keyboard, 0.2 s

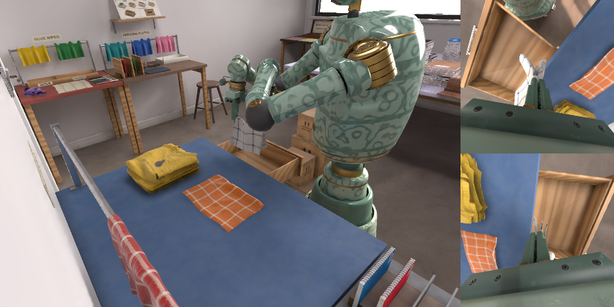R 0 454 1104, -12 99 -5, 50 10 86, 2. L 102 453 1017, -12 99 -4, -48 -10 -87, 2. Base. Camera 1376, -2 50 87, 100 4 0

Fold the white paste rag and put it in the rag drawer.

R> d8 f3 w22 k1 e6 j1 x2 L> d2 f2 w11 k1 e7 j1 x2
